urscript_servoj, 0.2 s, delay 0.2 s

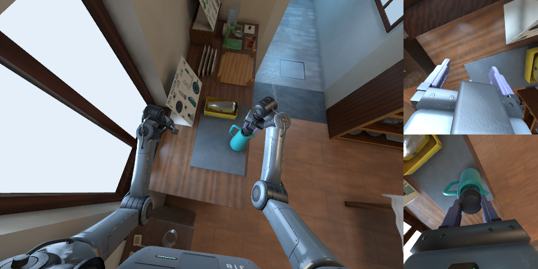R joints 28 -5 12 72 -50 -103 -114, 564 -218 1157, 0 -1 -100, -42 -91 0, 45. L joints 10 -3 3 94 -13 -105 66, 487 232 1146, 0 0 -100, 83 -56 0, 94. Torso joints 779. Base. Camera 216 6 1887, 36 4 -93, 11 -99 0
servoj([0.4853, -0.0823, 0.2031, 1.2550, -0.8689, -1.7963, -1.9918]) # right
rq_move(132) # right
servoj([0.1800, -0.0453, 0.0455, 1.6446, -0.2242, -1.8306, 1.1559]) # left
rq_move(0) # left
set_torso([0.779])
set_base([0.000, 0.000, 0.0000])

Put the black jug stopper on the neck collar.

servoj([0.4795, -0.0286, 0.1341, 1.1820, -0.8525, -1.6929, -1.9607]) # right
rq_move(159) # right
set_base([0.000, 0.000, -0.0004])
